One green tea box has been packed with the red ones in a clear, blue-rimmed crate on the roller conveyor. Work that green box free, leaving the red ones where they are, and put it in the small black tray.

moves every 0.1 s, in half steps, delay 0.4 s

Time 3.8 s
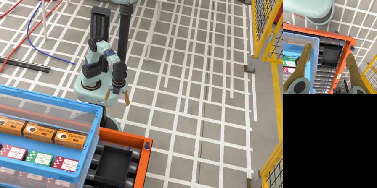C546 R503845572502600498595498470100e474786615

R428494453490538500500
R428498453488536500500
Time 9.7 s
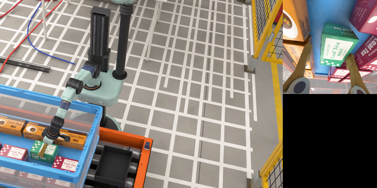C546 R416899532469595504473495404100e450824575

R498526498
R500514500
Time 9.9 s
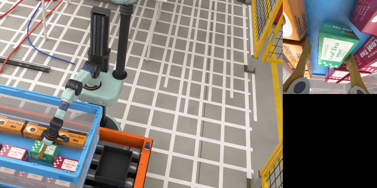C546 R414901531469595501477494403100e449826575

hold
hold
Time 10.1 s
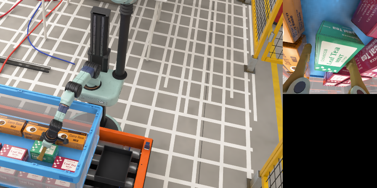C546 R414905530469595501480494402100e448830574

R500500498500498500482
hold
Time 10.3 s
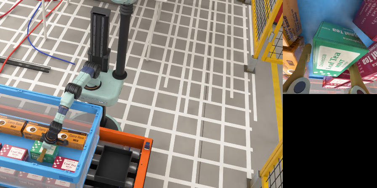C546 R414908530469595501480494402100e448832574

R500500500500500500500
hold
